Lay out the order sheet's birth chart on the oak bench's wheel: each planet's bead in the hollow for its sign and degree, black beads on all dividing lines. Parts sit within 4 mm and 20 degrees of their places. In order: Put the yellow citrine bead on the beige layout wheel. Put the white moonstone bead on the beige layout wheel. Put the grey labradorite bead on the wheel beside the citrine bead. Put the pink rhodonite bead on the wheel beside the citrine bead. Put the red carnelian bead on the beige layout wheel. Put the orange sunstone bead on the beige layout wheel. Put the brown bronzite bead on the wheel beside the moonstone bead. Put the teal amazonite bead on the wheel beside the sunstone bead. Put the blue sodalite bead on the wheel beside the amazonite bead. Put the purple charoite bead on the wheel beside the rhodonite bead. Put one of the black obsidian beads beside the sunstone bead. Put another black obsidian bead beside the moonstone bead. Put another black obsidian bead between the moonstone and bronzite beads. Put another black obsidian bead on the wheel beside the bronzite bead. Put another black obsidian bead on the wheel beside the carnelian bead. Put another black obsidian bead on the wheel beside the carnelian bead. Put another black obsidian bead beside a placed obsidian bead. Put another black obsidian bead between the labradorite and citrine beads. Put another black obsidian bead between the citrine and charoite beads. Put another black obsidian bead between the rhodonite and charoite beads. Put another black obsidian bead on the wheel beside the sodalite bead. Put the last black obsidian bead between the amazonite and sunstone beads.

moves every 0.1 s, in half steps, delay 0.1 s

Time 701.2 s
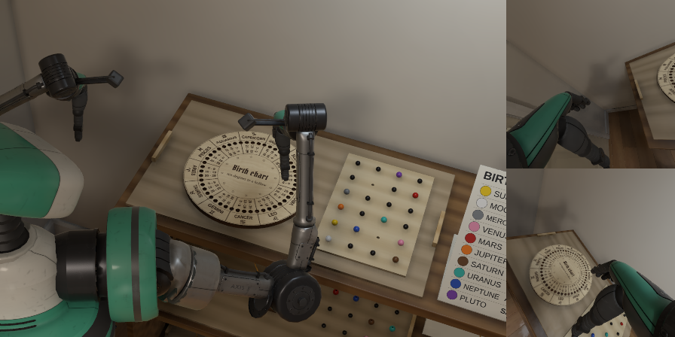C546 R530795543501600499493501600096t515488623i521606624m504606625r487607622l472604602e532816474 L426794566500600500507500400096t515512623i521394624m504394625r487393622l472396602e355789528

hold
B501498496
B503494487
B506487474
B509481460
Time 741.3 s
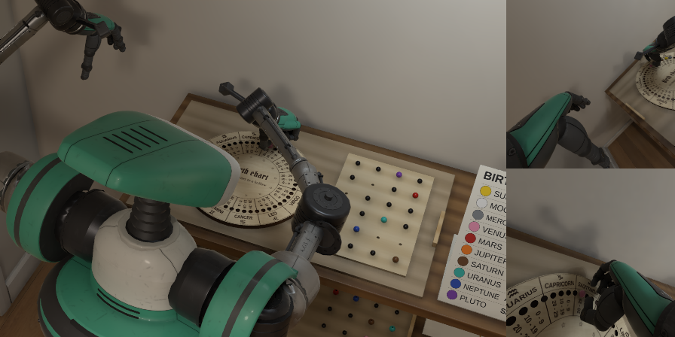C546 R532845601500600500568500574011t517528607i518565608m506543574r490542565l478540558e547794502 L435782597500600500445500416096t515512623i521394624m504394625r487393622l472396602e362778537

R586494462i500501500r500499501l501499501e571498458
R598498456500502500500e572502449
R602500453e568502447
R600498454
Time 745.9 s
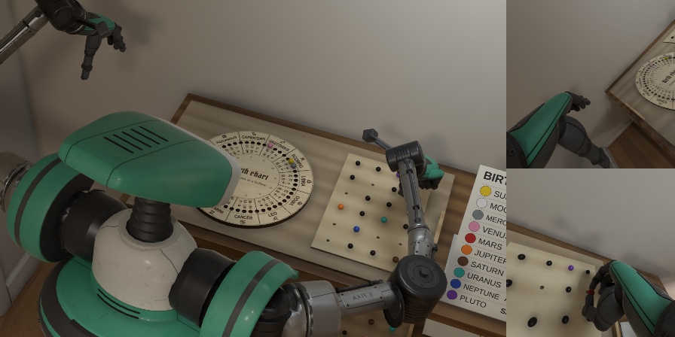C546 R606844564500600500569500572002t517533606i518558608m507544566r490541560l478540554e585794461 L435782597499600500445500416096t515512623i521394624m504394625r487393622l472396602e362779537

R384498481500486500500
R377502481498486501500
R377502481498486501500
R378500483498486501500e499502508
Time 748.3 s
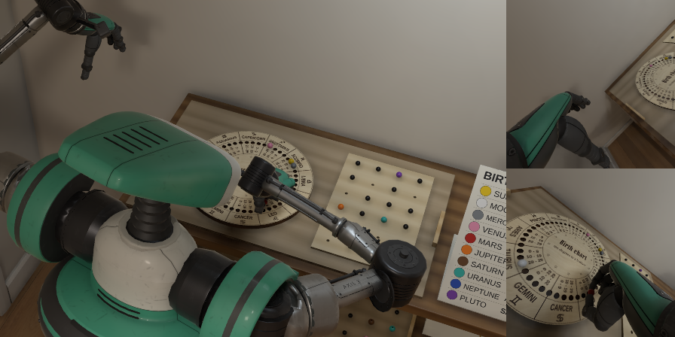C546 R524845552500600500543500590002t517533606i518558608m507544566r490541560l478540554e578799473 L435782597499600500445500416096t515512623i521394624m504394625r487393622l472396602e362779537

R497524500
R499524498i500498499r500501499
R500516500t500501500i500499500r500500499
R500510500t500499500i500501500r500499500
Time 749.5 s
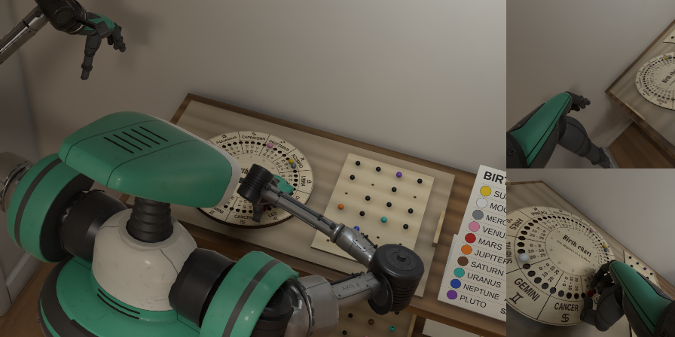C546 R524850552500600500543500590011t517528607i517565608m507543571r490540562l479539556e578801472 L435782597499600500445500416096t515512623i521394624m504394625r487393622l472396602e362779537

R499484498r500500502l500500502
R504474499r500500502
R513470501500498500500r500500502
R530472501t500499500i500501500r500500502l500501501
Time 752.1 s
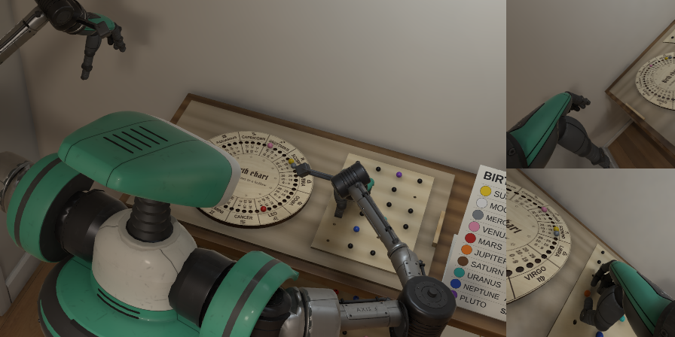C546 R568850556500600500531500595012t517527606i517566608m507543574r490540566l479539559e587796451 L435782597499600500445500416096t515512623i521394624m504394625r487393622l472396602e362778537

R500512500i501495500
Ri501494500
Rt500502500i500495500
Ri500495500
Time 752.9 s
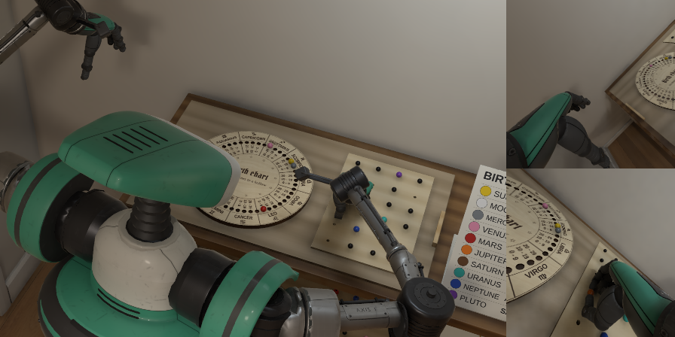C546 R568852556500600500531500595003t517532606i518558608m507543574r490540566l479539559e587797451 L435782597499600500445500416096t515512623i521394624m504394625r487393622l472396602e362778537

Rt500503499l501500497
Rm500500497r500500497
R500494500m500500497r500500497l501501498
R500482500m500500497l500500498
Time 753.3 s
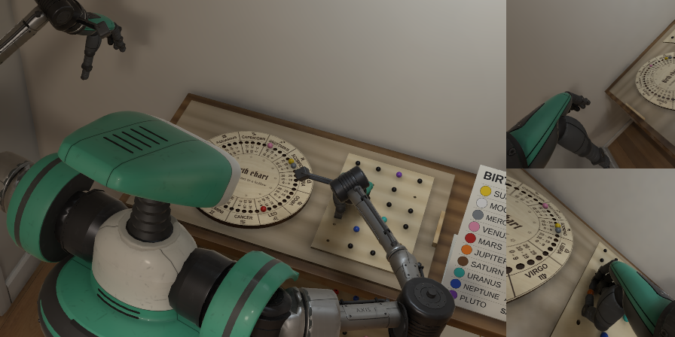C546 R568852556500600500531500595002t518534606i519557608m507544569r491540562l479540556e587797451 L435782597499600500445500416096t515512623i521394624m504394625r487393622l472396602e362778537

R496470501m500500497r499501498e503484500
R486462505r499501498l500501498e501482509
R472466512500498500500e498486521
R454474525
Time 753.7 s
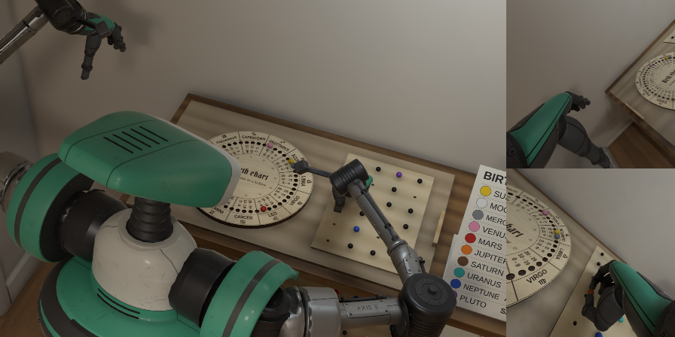C546 R566846556500600500531500595002t518534606i519557608m507544567r490541560l479540554e587795451 L435782597499600500445500416096t515512623i521394624m504394625r487393622l472396602e362778537

R433484537
R415492545
R401498550
R397500552e462504585
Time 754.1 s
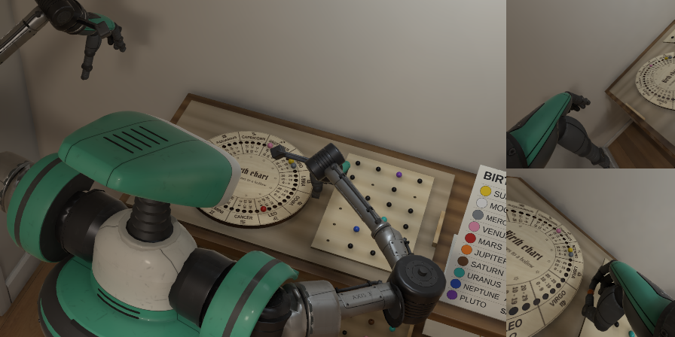C546 R550843565500600500530500595001t518534606i519557608m507544567r490541559l479541554e582796466 L435782597499600500446500416096t515512623i521394624m504394625r487393622l472396602e362778537

R397500555e455500585
R399498554e446500587
R399498554e440504581
R397500552e435502578
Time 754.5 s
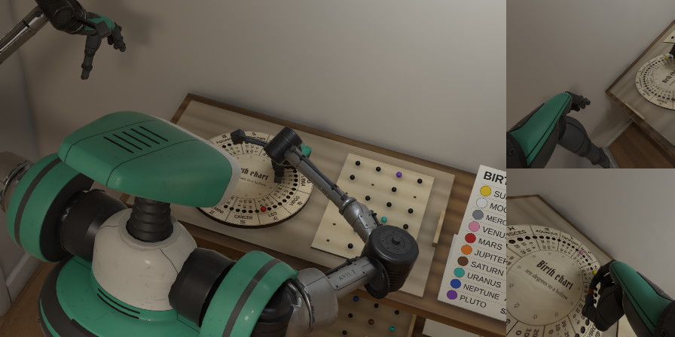C546 R532843575500600500530500595001t518534606i519557608m507544567r490541559l479541554e575796479 L435782597499600500445500416096t515512623i521394624m504394625r487393622l472396602e362778537

R397500552
R397498552
R401500550
R407502548
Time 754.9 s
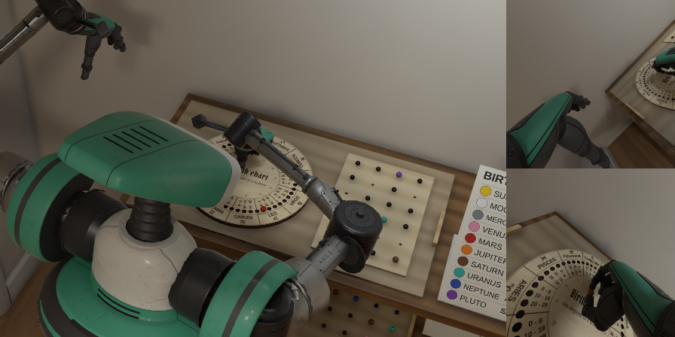C546 R511843585500600500530500595001t518534606i519557608m507544566r490541559l479541554e561796494 L435782597499600500446500416096t515512623i521394624m504394625r487393622l472396602e362778537

R421504541e426494544
R440506532
R461506520
R476504512
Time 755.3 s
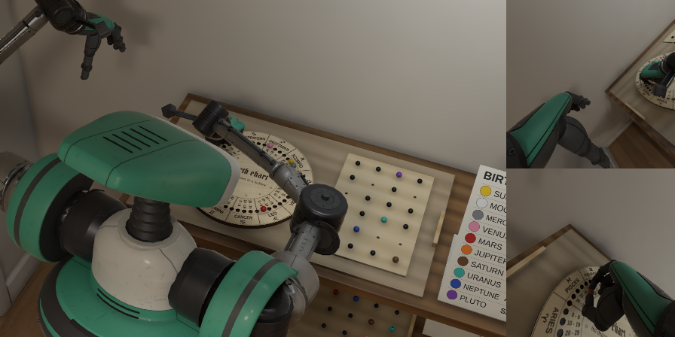C546 R496844593500600500530500595001t518534606i519557608m507544566r490541559l479541554e546795503 L435782597499600500446500416096t515512623i521394624m504394625r487393622l472396602e362778537

R489502505
R497500502
R498500501
hold
hold
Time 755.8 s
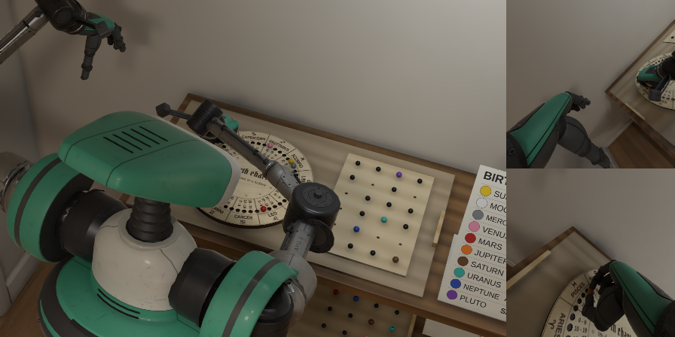C546 R494845594500600500530500595001t518534606i519557608m507544566r490541559l479541554e542796504 L435782597499600500445500416096t515512623i521394624m504394625r487393622l472396602e362778537

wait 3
R499506498
R499514498
R499522498
R499522498t500501499
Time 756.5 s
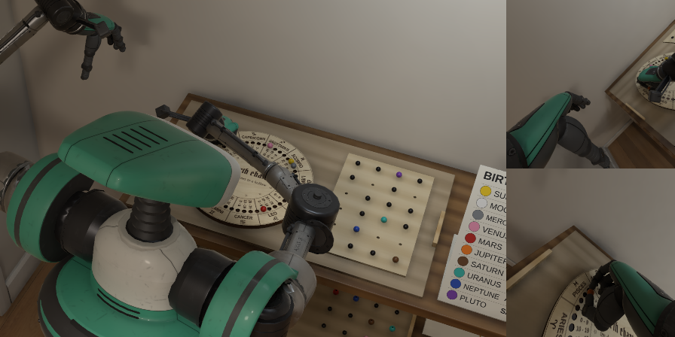C546 R494847594500600500530500595001t518534606i519557608m507544566r490541559l479541554e542797504 L435782597499600500446500416096t515512623i521394624m504394625r487393622l472396602e362778537

R500518500t500501500i500499500
R500510500t500499500i500501500
R500504500t500498500
Rt500498500i500502500
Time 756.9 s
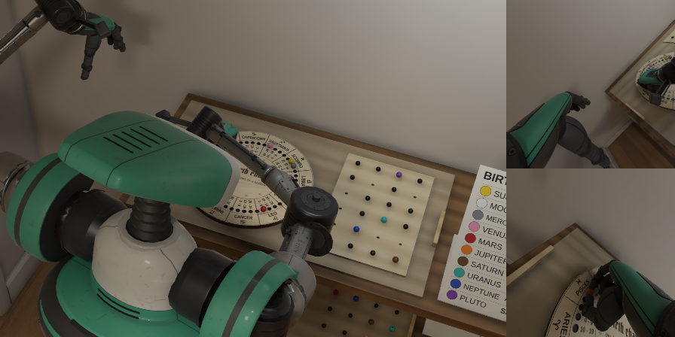C546 R494850594500600500530500595003t518533606i519558608m507544566r490541559l479541554e542798504 L435782597499600500446500416096t515512623i521394624m504394625r487393622l472396602e362778537

Rt500497500i500503500
Rt500495501i499507500m500500501r500500501l500500501
Rt500497500m500500504r500500502
Rm500500506r500500504l500500503
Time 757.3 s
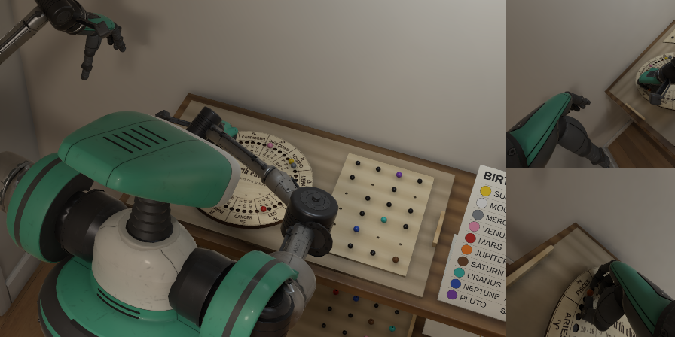C546 R494850594500600500530500595009t518529607i518563608m507543567r490541560l478541554e542798504 L435782597499600500445500416096t515512623i521394624m504394625r487393622l472396602e362778537

Rm499500506l500500502
R500494500r500500503
R500486500r500500502l500500502
R504476495m500500501r500500502
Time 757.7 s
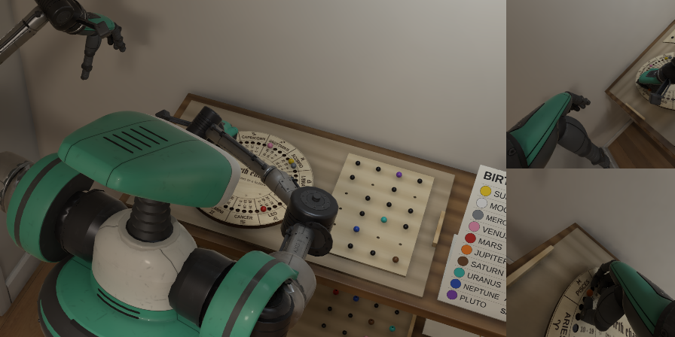C546 R494849594500600500530500595011t518528606i518566608m506543573r490541563l478541556e542798504 L435782597499600500445500416096t515512623i521394624m504394625r487393622l472396602e362778537

R510470490
R525470480t500499500i500501499r500499501l500499501
R546476468r500499501e553488478
R566486451e574492463
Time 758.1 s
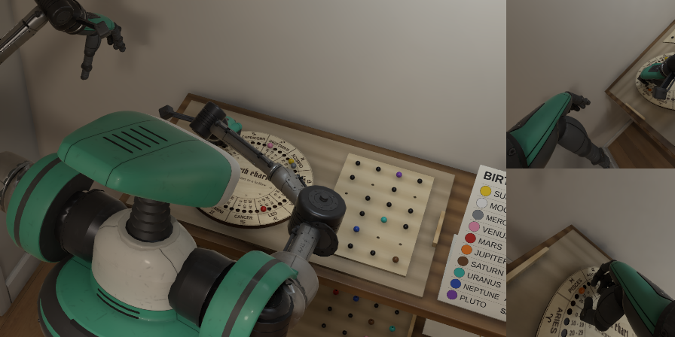C546 R497844591500600501530499595012t518528606i518566608m506543574r490541565l478540558e545797503 L435782597500600500445500416096t515512623i521394624m504394625r487393622l472396602e362778537

R584494439l501499501e589498445
R596500428e594504432
R601500424e591504421
R601502424e585502416
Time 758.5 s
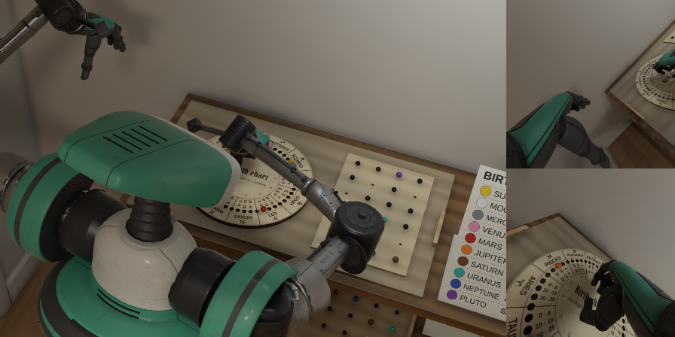C546 R516843577500600501530499595013t518527606i518567607m506543574r490540566l479539559e566796489 L435782597500600500445500416096t515512623i521394624m504394625r487393622l472396602e362778537

R599500426e576498410
R599500426e567496404
R599498426e561494396
R599502426e551492396
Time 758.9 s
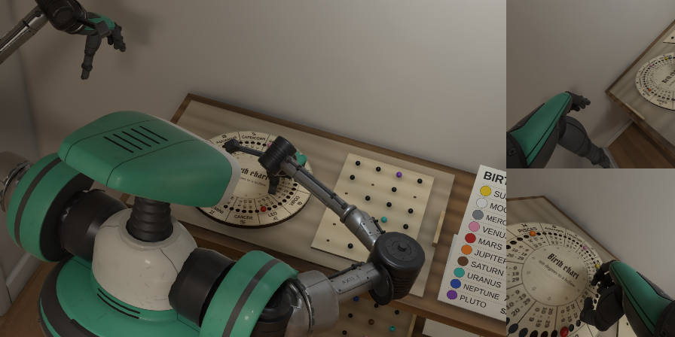C546 R534843564500600501530499595013t518527606i518567607m506543574r490540566l479539559e578796475 L435782597500600500445500416096t515512623i521394624m504394625r487393622l472396602e362778537

R599502426e543488394
R599500426
R599500426
R598500427
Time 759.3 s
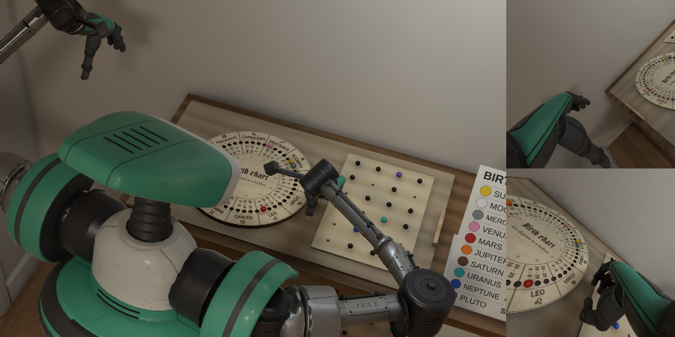C546 R554843550500600500530500595013t518527606i518567607m506543574r490540566l479539559e587794453 L435782597500600500445500416096t515512623i521394624m504394625r487393622l472396602e362778537

R598498427
R598500427
R599498426
R596502428
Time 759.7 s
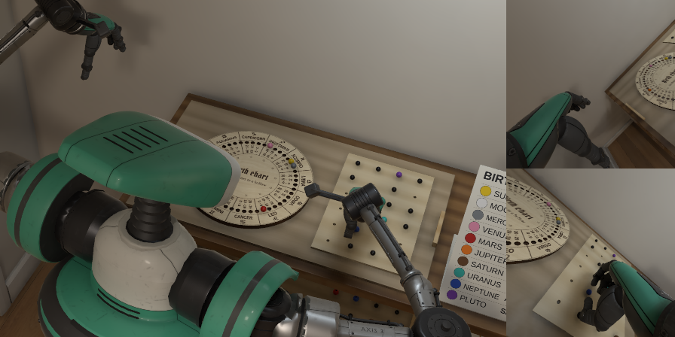C546 R573843535500600500530500595013t518527606i518567607m506543574r490540566l479539559e589791431 L435782597500600500445500416096t515512623i521394624m504394625r487393622l472396602e362778537

R589506432
R577510443
R561512458
R539512472500500500500
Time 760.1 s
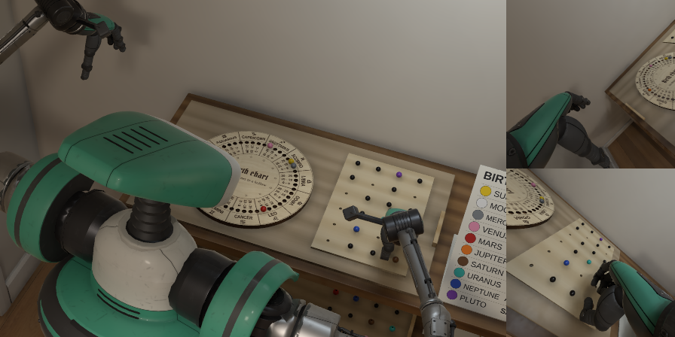C546 R590845522500600500530500595013t518527606i518567607m506543574r490540566l479539559e586788415 L435782597500600500446500416096t515512623i521394624m504394625r487393622l472396602e362778537

R523508484
R510506490
hold
R502502499
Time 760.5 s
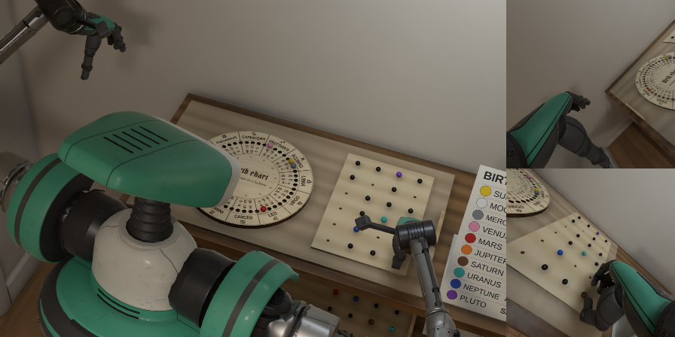C546 R595846519500600500530500595013t518527606i518567607m506543574r490540566l479539559e585787412 L435782597499600500445500416096t515512623i521394624m504394625r487393622l472396602e362778537

hold
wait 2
R497506500
R494514499
R496524498
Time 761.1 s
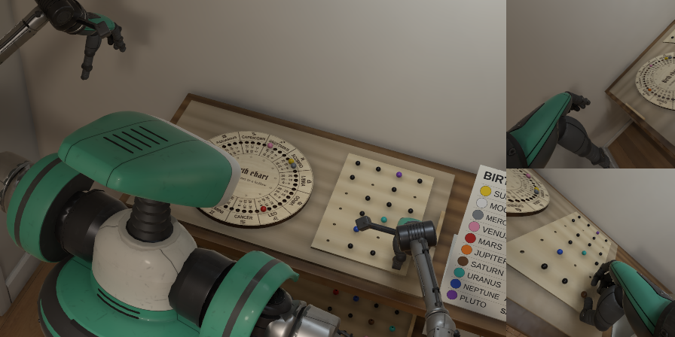C546 R595847519500600500530500595013t518527606i518567607m506543574r490540566l479539559e585787412 L435782597499600500445500416096t515512623i521394624m504394625r487393622l472396602e362778537

R499524498t500503500i500498500
R500518500t500505500i500496500
R500510500i500496500
R500504500i501496500
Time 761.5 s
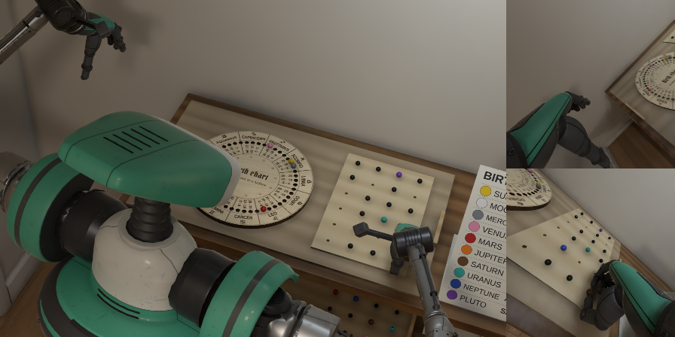C546 R594851519500600500530500595008t518530606i518564607m506543574r490540566l479539559e585788412 L435782597499600500445500416096t515512623i521394624m504394625r487393622l472396602e362778537

R500502500i501495500
Rt500501500
Rt500502500i500495500
Rt500503500i500495500
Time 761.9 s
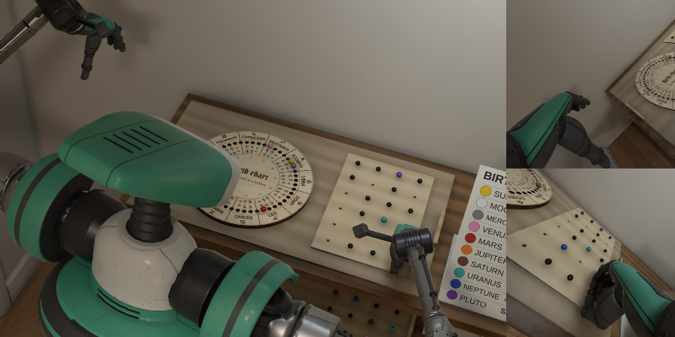C546 R594852519500600500530500595004t518532606i519560608m506543574r490540566l479539559e585788412 L435782597499600500445500416096t515512623i521394624m504394625r487393622l472396602e362778537

Rt500499500i499500500
Rt500501499i500498499m500500499r500500499l500500499
Rt500502498m500500497r500500497l501500497
Rt500503498i501497498
